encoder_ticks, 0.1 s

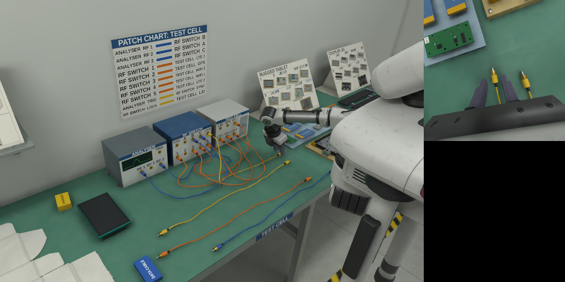R joints 68 98 -102 94 76 -90 121, 734 -300 832, -3 -42 -91, -100 8 0, 31. Torso joints 587. Base. Camera -65 755 1666, 66 -54 -52, -62 -78 2
2822,3163,884,3116,2909,1026,3425,31,587,0,0,2048

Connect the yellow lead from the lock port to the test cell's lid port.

2821,3146,873,3104,2895,1033,3431,31,587,0,0,2048
